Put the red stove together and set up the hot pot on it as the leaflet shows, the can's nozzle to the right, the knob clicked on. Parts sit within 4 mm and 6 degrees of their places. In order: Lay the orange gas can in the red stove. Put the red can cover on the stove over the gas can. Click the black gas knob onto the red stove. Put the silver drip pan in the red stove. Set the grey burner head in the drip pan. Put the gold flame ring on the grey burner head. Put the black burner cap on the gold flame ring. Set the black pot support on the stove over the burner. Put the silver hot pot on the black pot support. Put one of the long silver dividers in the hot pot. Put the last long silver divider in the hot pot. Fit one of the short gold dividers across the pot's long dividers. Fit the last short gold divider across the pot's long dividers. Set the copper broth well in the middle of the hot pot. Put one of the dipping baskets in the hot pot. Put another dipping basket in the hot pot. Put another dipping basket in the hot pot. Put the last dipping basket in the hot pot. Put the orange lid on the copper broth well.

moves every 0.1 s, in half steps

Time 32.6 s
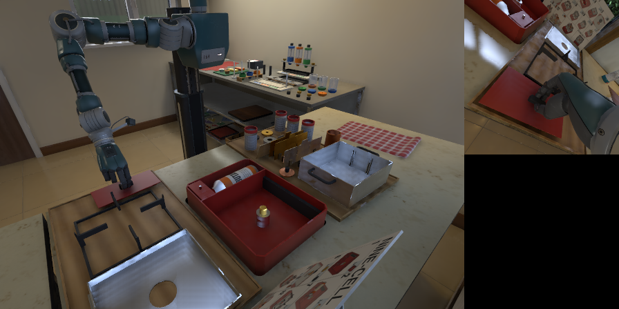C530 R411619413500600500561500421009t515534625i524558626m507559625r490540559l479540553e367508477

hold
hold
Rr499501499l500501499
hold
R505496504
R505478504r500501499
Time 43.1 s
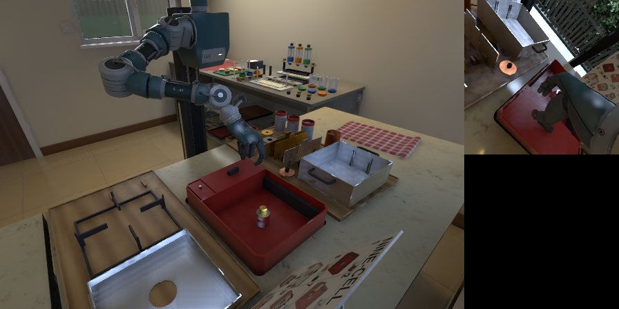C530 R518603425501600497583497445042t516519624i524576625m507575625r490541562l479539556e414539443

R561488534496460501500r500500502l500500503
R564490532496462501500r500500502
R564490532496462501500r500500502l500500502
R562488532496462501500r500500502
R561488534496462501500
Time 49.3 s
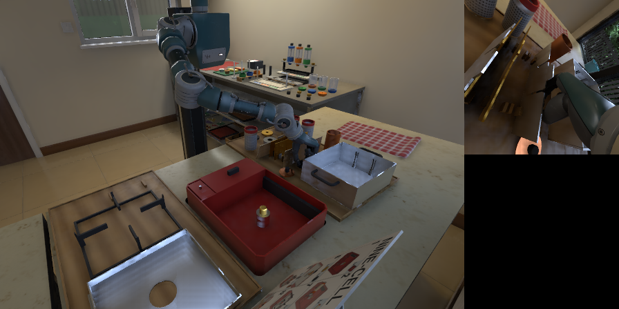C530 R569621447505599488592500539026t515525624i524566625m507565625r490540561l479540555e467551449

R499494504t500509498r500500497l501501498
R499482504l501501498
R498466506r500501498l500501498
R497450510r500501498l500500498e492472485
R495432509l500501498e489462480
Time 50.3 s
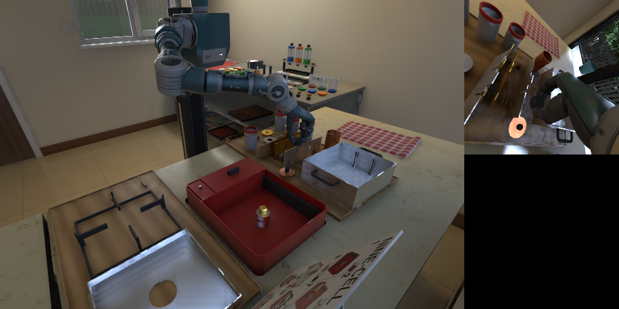C530 R559595445505599488592500539025t515525624i524566625m506565625r490542556l478542551e453538440

R409484454
R410494452e417486493
R410498452e418486498
R410502450e420490503
R408506450e428496507
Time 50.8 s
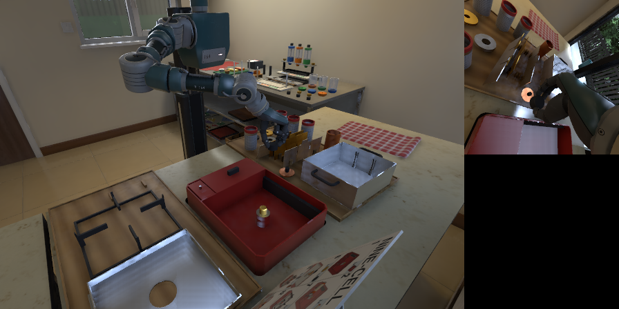C530 R537593433505599488592500539025t515525624i524566625m506565625r490543556l478542551e430535439

R410506450e431492510
R410506452
R410506450
R408506450
R408506450
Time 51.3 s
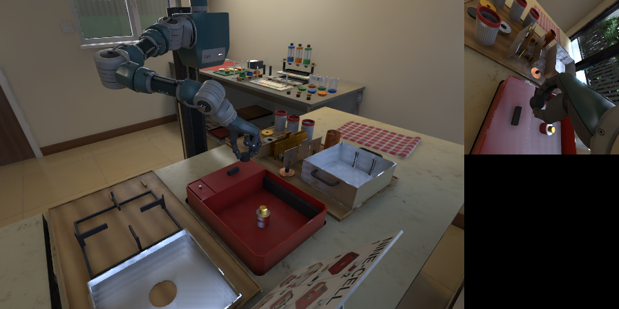C530 R510595417506599488592499539025t515525624i524566625m506565625r490543556l478542551e412532442

R410508450
R410510452
R410512452
R412514451e475490510
R423518458499500502500
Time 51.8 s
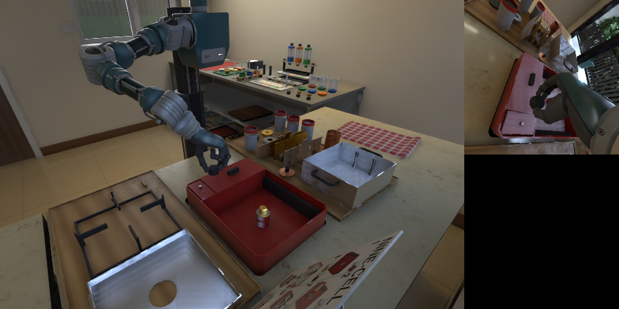C530 R488598405506599488592499539025t515525624i524566625m506565625r490543556l478542551e401530447

R444522470
R465522484
R485512494
hold
hold
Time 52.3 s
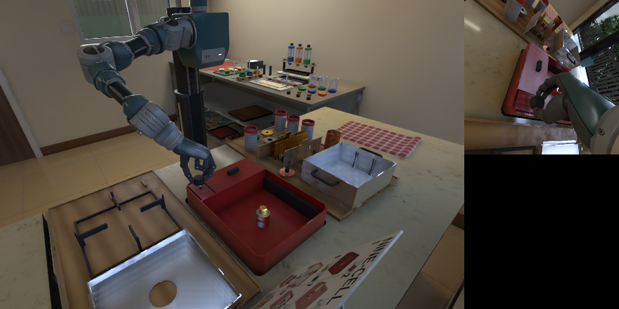C530 R477603398505599488592500539025t515525624i524566625m506565625r490543556l478542551e399530448

R503508505
R503520505
R501524504
R501520502
R501510502
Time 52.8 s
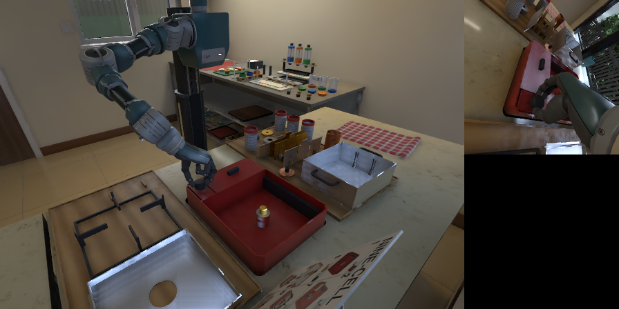C530 R477607398505599488592500539025t515525624i524566625m506565625r490543556l478542551e401532447

hold
Rt502511497
hold
Rt502514497i498494498m500493498
R501502504t502523493i498489496m500488495r500499501l500500501
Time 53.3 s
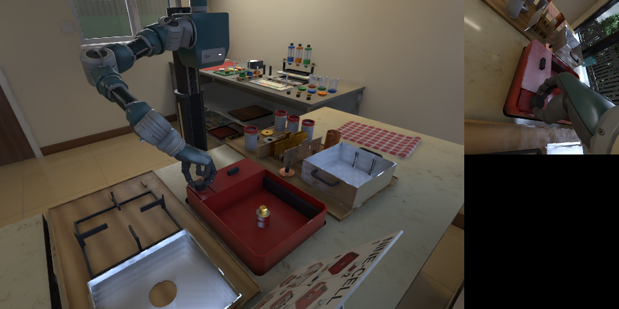C530 R478608398505599488592500539025t515525624i524566625m506565625r490543556l478542551e401532447

R501508504t503529490i498485495m499485494
R501514502t503530490
R499520502t503531489m499485494r500501499
R499530502l500500499
R499536502
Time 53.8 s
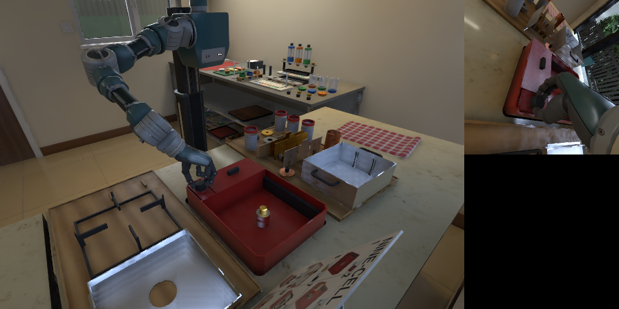C530 R478609398506599487592499538024t515525624i524565625m506563625r490543556l478542552e401533447

R499536502
hold
R499524504
R499512504
R499502504
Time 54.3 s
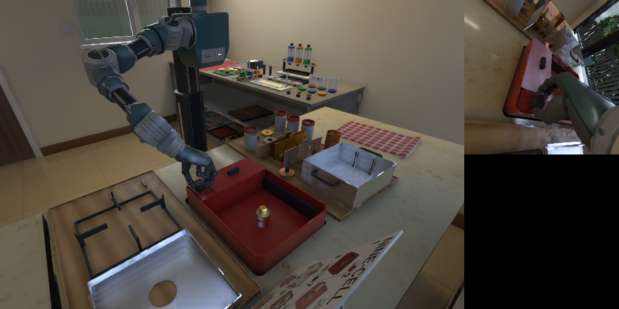C530 R478609398506599487592500538024t515525624i524564625m506563625r490543556l478542551e401533447

R498494506
R500494506
hold
hold
R501498504t501516496i499493498m500492497
R501498502t501500500i500501500m500499500
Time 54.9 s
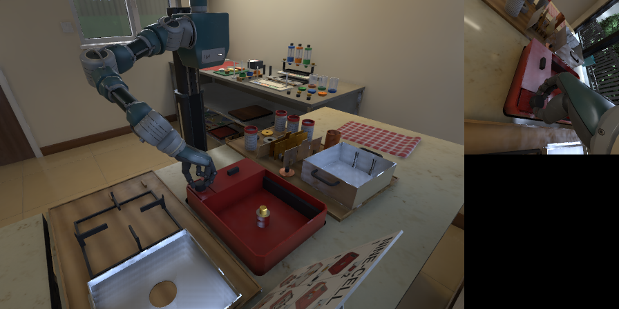C530 R478608398505599488592500538024t515526624i524565625m506564625r490543556l478542551e401533447

Rt500499500m500501500
R499496502t500499500i500502500m500502500
R499484502t500499500i500502500m500502500
R499470502t500498500i500503500m500503500
R499464502t500494500i500508500m500509500r500498504l501499503
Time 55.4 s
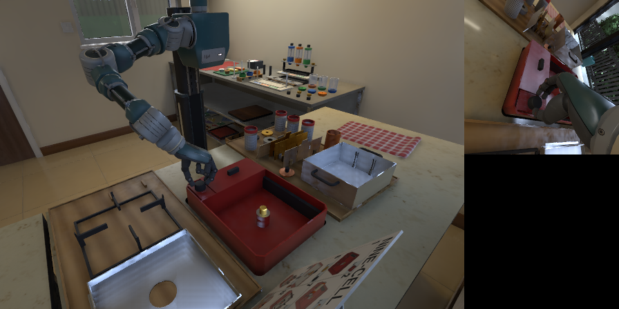C530 R478605398505599488592500539030t515523624i524568625m506567626r490543556l478542551e400532448

R501468502
R501480502t500497500r500498507l501498506
Ri499502500r500500504
Rr500500504
Rl500500502
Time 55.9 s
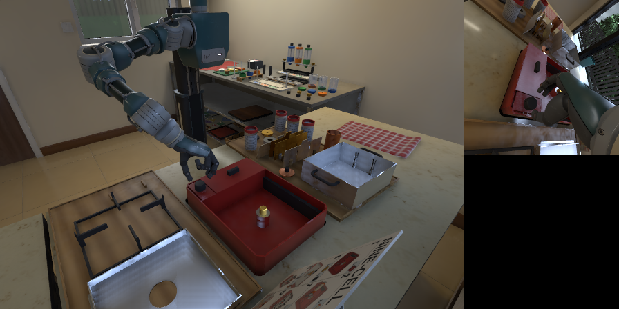C530 R478601398505599488592500539042t515518624i524575625m506575626r490541563l479539557e399530448

Rr500500502l500500502 B500499501
Rr500500502 B500497508
B501494521
Rr500499501l501500501 B503490536
R502498501 B505486550
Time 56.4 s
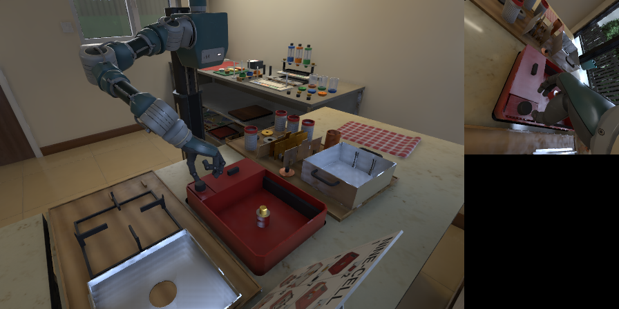C530 R483601398506599488591500542042t515518624i523575625m506575626r490541565l478539559e404531443

Rr500499501 B506482560
B506480568
R499498504 B506479572
B507479573
B507480571
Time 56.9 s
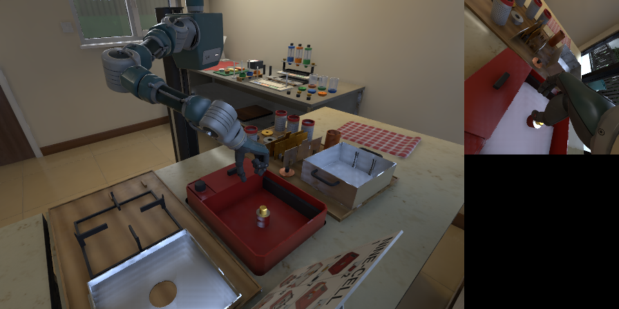C530 R520601399509599490576500565042t515518624i523575625m506575626r490540566l479539559e430530423

B506481566
B505484558
R497498503500500500500 B504487546
R497498503 B503491533
B501495518
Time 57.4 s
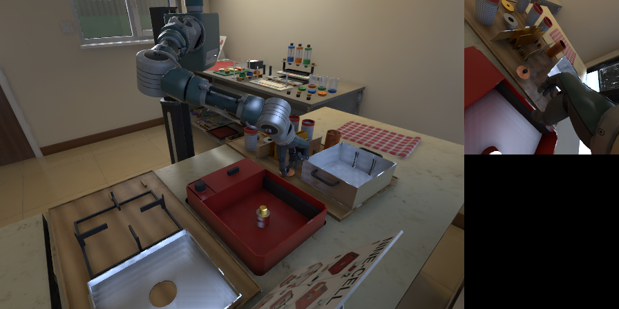C530 R547601407510599492562500579042t515518624i523575625m506575626r490540566l479539559e454530412

hold
hold
hold
hold
hold
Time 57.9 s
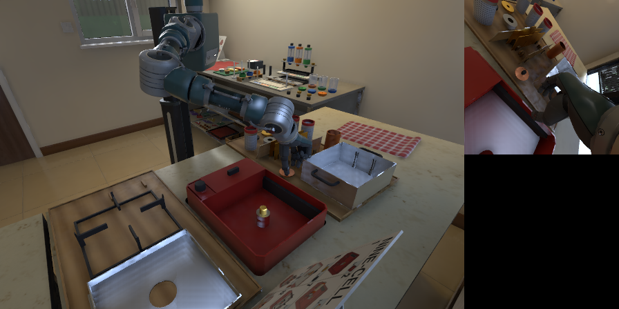C530 R548601407510599492561500579042t515518624i523575625m506575626r490540566l479539559e455530412

R493498496500510500500t500505500i500496500m500495500
R484498489500520500500
R478498481500530500500t500505500i500496500m500495500
R477498479501534498500t500504500i500496500m500496500
R477498479501538498500t500504500i500496500
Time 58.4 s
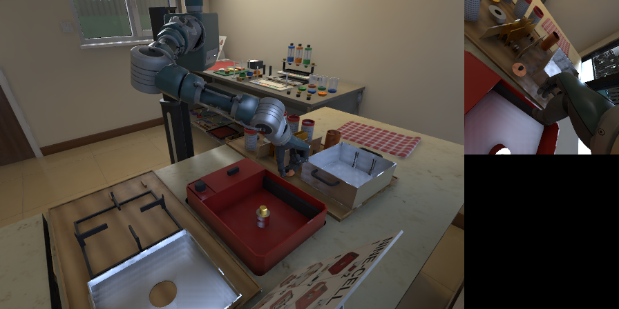C530 R545601404509599491573500568032t515523624i523571625m506570626r490540566l479539559e449528411

R477498479502538501500t500507499i500497500m500496499r500500499
R475498477502538501500t500501500i500499500m501499500r499500500
R475498477500538500500t500506499i500498500m500497499r500500499
R475498477500538500500t500498500i500500501m500501500r500500501
R475498478500538500500m500501500
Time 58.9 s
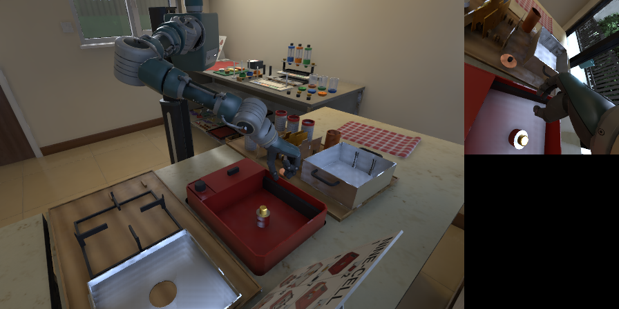C530 R538601396505599490594499535022t515529624i523567625m506566625r490540566l479539559e441522412

R475500477501538498500
R477498479501538498500
R477498477502538501500i500500499
R477498477502538501500r500500499
R475498478500538500500
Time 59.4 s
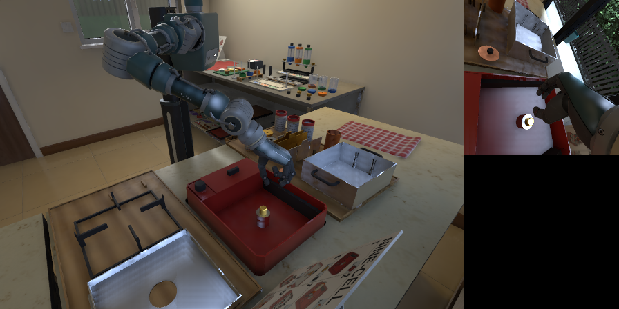C530 R532601389501600491600499500026t515526624i523567625m506567625r490540567l479539560e435518413

R475498478500538500500
R475498477502538501500
R477498477502538499500
R475498477500540500500
R475498478500540500500
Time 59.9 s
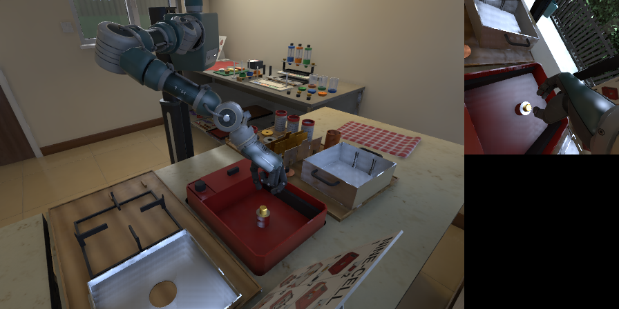C530 R525601382498600492594499465026t515526624i523568625m506567625r490540566l479539559e432515413

R477498479500538500500
R475500477502538501500
R475500477502538501500
R475498477501540498500
R475498477501538498500
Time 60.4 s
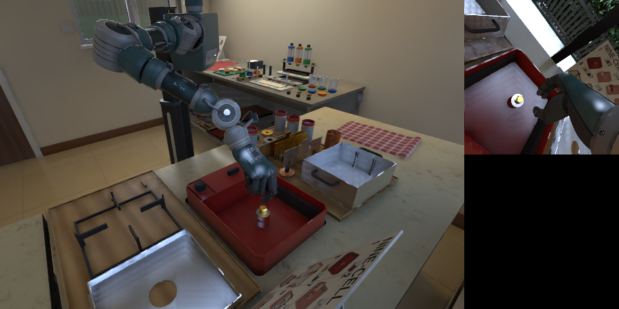C530 R519601376496600495576500435026t515526624i523568625m506567625r490540566l479539559e430514414

R475498477500538500500
R475498477500538500500
R477498477499538498500
R475498477499538498500
R475500477499538498500
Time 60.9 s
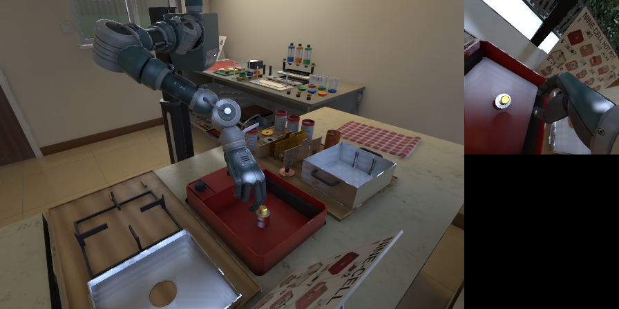C530 R512602369496600497548499412026t515526624i523568625m506567625r490540566l479539559e431514414

R475498477498538499500
R475498478498538499500
R475498477499538498500
R475498477501538498500
R475498477501538498500
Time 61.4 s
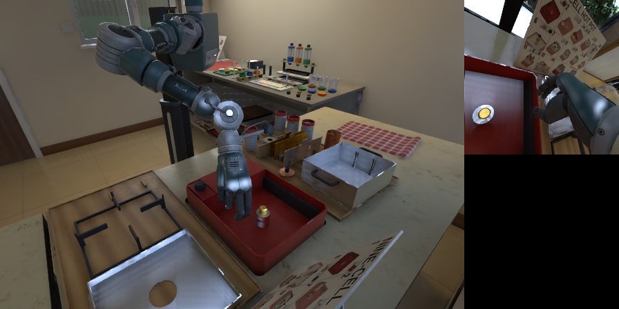C530 R506602362496600498515499401026t515526624i523568625m506567625r490540566l479539559e433516413

R475498477498538499500
R473498476498538499500
R475498478499538498500
R475498477499538498500
R473498476498538499500
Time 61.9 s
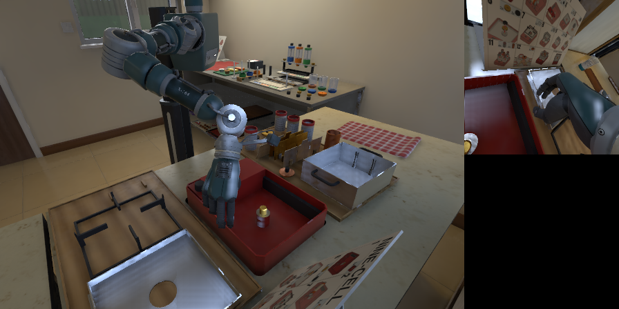C530 R499602355498600499479499402026t515526624i523568625m506567625r490540566l479539559e436519412

R473500476500538500500
R475500477501538498500
R475500477499538498500
R475500478498536499500
R473504478498536499500e528514495
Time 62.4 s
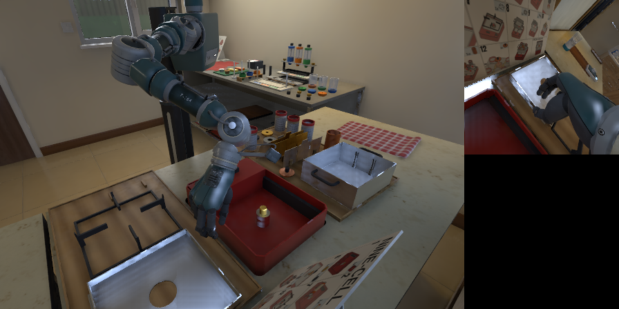C530 R493602348499600500446499416026t515526624i523568625m506567625r490540566l479539559e441523412

R475510477499538498500
R475518477499538498500
R475532478500536500500
R481540486500526500500
R490544493498514499500
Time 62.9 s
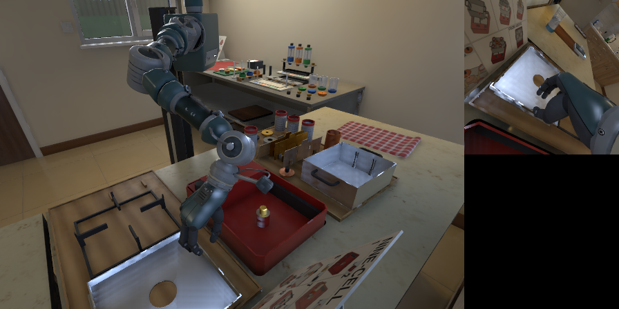C530 R487610342500600501423500437026t515526624i523568625m506567625r490540566l479539559e450529411

R494528498498506499500
hold
hold
hold
R499498504
R501498504
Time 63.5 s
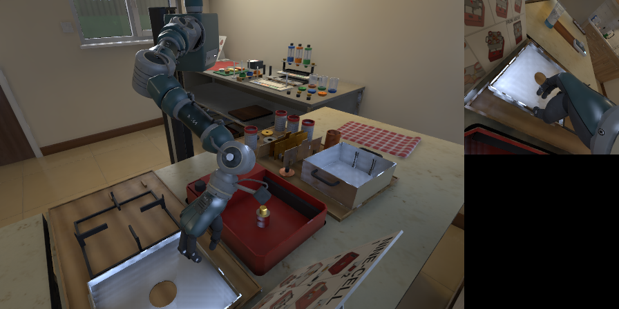C530 R486613341500600500421500439026t515526624i523568625m506567625r490540566l479539559e452531412

R507502512
R514508518
R510522515
R504532507
R499534502
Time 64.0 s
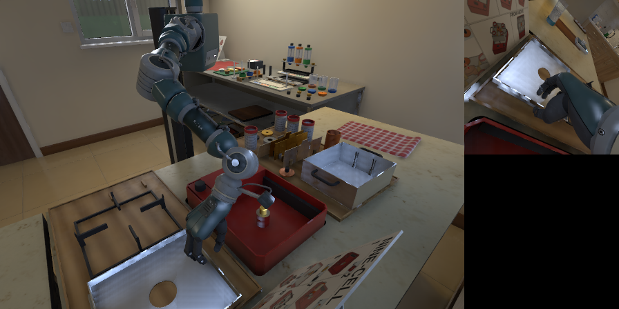C530 R489619343500600500421500439026t515526624i523568625m506567625r490540566l479539559e454533412

R497530503
R499516504
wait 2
Rt500501500i500498500m500498500
Rt500504500i500496500m500495500
hold
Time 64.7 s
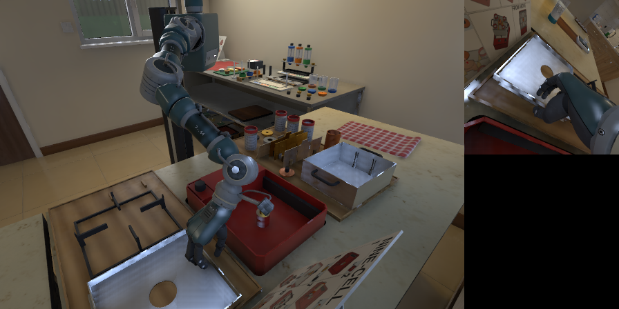C530 R489622343500600500421500439023t515527624i523566625m506566625r490540566l479539559e456536413

Ri500496500m500495500
Rt500503500i500496500m500495500
Ri500496500m500495500
Rt500503500i500496500m500495500
Rt499503500i500496500m500495500
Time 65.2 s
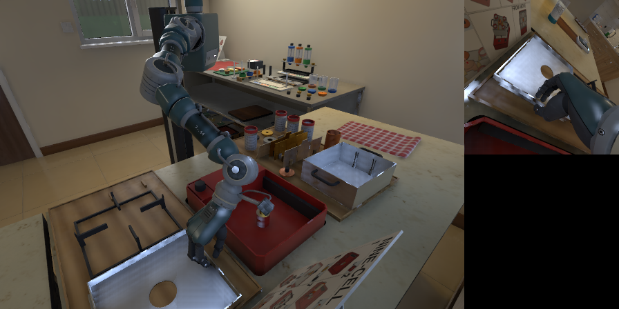C530 R489622343500600500421500439012t516532624i523560625m506558625r490540566l479539559e456536413

Rt499503500i500496500m500495500
Rt500503500i500496500m500495500
Rt500504500i500496500m500500499
Ri500496500m500501499
Rt500504500i500495500
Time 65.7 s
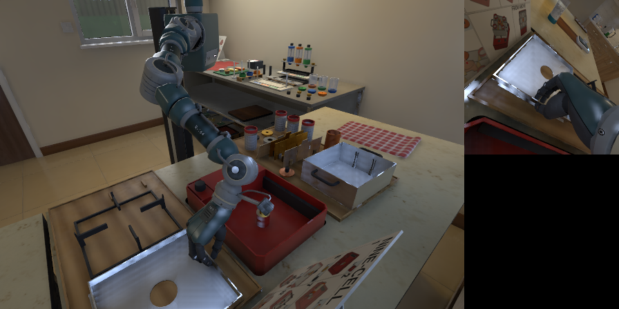C530 R489622343500600500421500439003t515537624i524554625m506554625r490540566l479539559e456536413

Rt500504500
Rt500499500i500499500
Rt502519492i497490495m499492496r500500499l500500499
Rt505537479i495481490m498483490r500500497l500500497
Rt508547467i493475485m498477485
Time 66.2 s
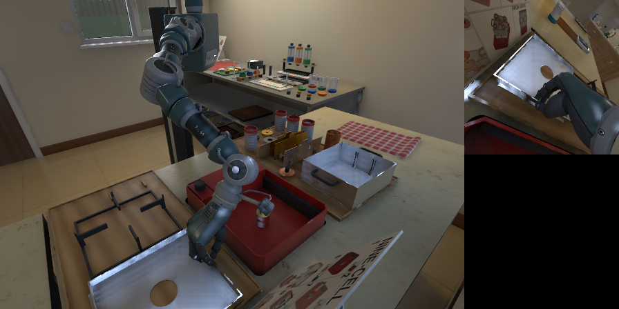C530 R489622343500600500421500439000t515540623i523552625m506553624r490540565l479539558e456536413

Rt508545468m498479486r500500497
Ri494474485r500500497l501500498
Rl501501498
Rr500500497l501501498
Rm498479486r500500497l500500498
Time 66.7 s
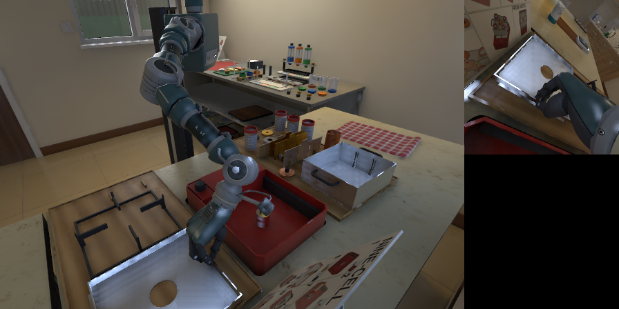C530 R489622343500600500421500439000t515541623i523552625m506552623r491540560l479540555e456536413

hold
Rt508544469r500501497l500500498
R497496503
hold
R497496503r499501499l500501499
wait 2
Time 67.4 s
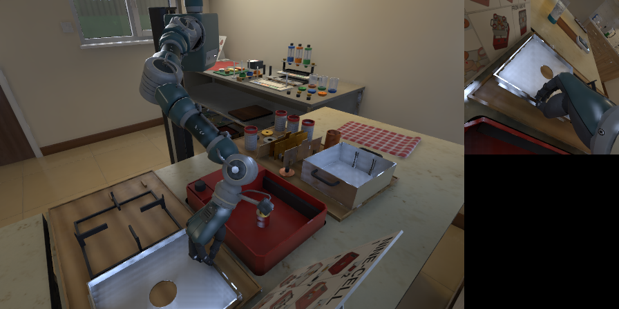C530 R489622343500600500421500439000t515541623i523552625m506552623r490541557l479541552e455536413

R497484503494500507500r500502499l500501499
R497470503487500515500
R498458501484500520500
R499452502481500524500
R499450502480500528500
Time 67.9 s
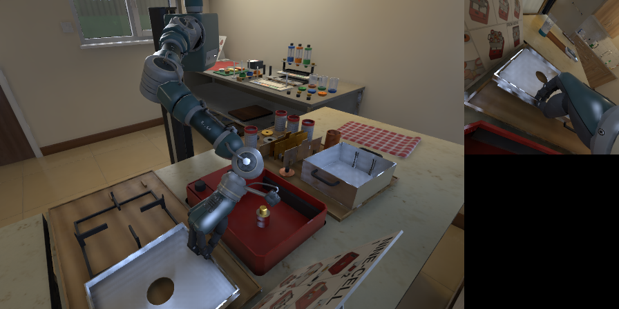C530 R487615343486598489422482440000t515542622i523552625m506553624r490543556l478542551e456534412

R498448501478500527500t508543471i493473484m498477485
R498444501478500525500
R504440507481500524500t508541472m498475483
R530446533487500515500e523494498
R561458558494502507500t507540473i492470482m498473480e531494502
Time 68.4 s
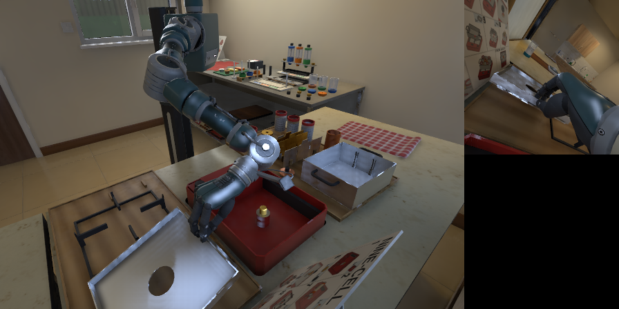C530 R489601344466590474428457445000t515543622i524555626m506555626r490543556l478542551e459533412

R576464571
R577470573498502501500
R575472573498502501500
R574474570497502503500e559506510
R567478564e568480509
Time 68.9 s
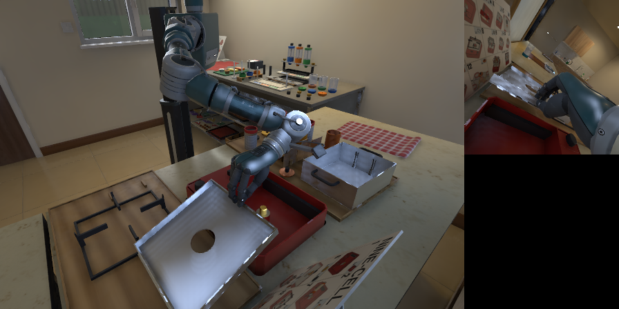C530 R509593363465590473428456447000t515543622i524554626m506555626r490543556l478542551e470533414

R559480558498502501500t508539474m498472479e566462508
R555478555e570452511
R561476563499502502500e584452519
R572474568497504503500e595452533
R575474573e595458541
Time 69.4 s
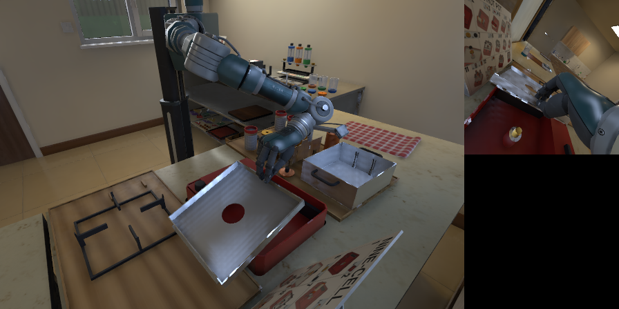C530 R525588377464589473427455448000t515543622i524554626m506555626r490543556l478542551e489521418

R577476573
R573482572498502501500
R567490566t507539475m498471478e586484557
R552500552497502503500e568494554
R534506534
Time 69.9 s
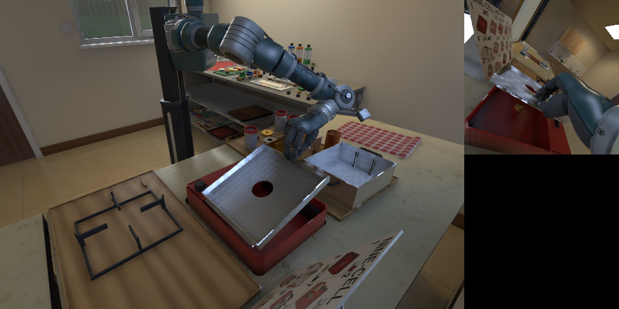C530 R546585396463589472427454450000t515543622i524554626m506555626r490543556l478542551e510515430

R514506518
hold
hold
hold
R493518509499498504500
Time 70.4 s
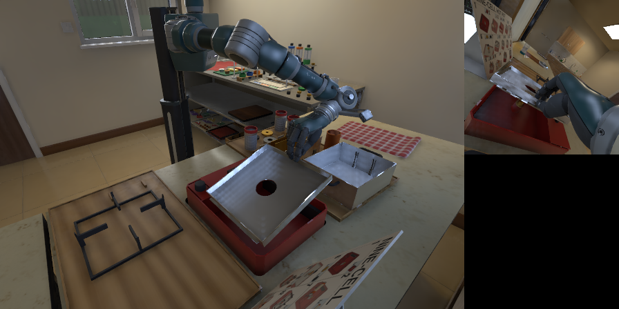C530 R547586398462589473427454450000t515543622i524554626m506555626r490543556l478542551e512517432

R490540512501496504500t508538476m498471477
R491548510501496504500
R492542506499498502500
R495536505503498497500
R497528503508500488500
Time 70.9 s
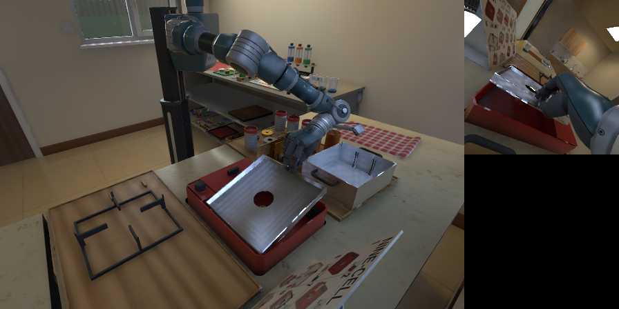C530 R546598399463589474428455447000t515543622i524554626m506555626r490543556l478542551e512523433

R498522501511500482500
R498518501513500483500i492469481m497471476
R498518501516500481500e478490483
R498516501516500481500
R496516501514500481500
